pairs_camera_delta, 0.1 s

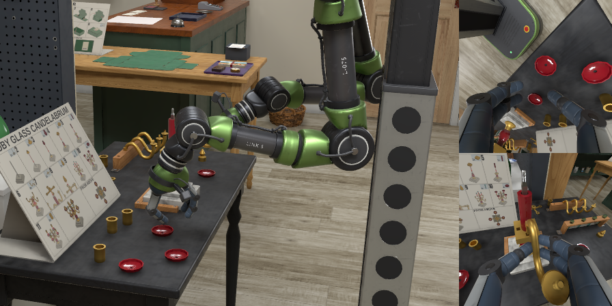R -84 -41 1868, -74 37 56, 41 -41 82, 5, tips 0 -11 145, 12 11 146, -12 11 146. L -125 140 1568, 7 75 65, -88 35 -31, 37, tips 0 28 145, 12 -27 147, -12 -27 147. Base. Camera 1491, 3 -95 -32

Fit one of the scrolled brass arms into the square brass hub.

R: position x=-2 y=+2 z=+1 rotation rx=+0.1 ry=+0.3 rz=-0.2 grip=-5 thumb thumb_x=+0 thumb_y=+16 thumb_z=-8 index index_x=+0 index_y=-13 index_z=-5 middle middle_x=+0 middle_y=-13 middle_z=-5 | L: position x=+0 y=+0 z=+0 grip=-1 thumb thumb_x=+0 thumb_y=-1 thumb_z=-1 index index_x=+0 index_y=+0 index_z=+0 middle middle_x=+0 middle_y=+0 middle_z=+0 | base forward=+0 left=+0 turn_left=+0.0
